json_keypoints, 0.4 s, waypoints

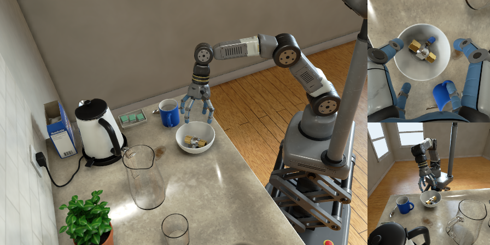R 431 262 153, 5 37 -93, 98 -19 -2, 101, tips 0 -57 123, 56 0 123, 0 57 123, -57 0 123. Camera 13 1116 991, 36 -65 -67, -91 -40 -10
{"arm": {"points": [424.2, 218.2, 264.9, 371.6, 273.6, 154.5, 489.9, 250.9, 152.5], "thumb": [0.0, -56.9, 123.3], "index": [56.3, 0.0, 123.3], "middle": [0.0, 57.1, 123.2], "ring": [-57.1, 0.0, 123.2]}}

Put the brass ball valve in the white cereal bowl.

{"arm": {"points": [424.6, 216.3, 272.9, 372.1, 271.5, 162.5, 490.1, 248.9, 160.4], "thumb": [0.0, -57.0, 123.3], "index": [56.5, 0.0, 123.2], "middle": [0.0, 56.7, 123.3], "ring": [-57.6, 0.0, 123.4]}}
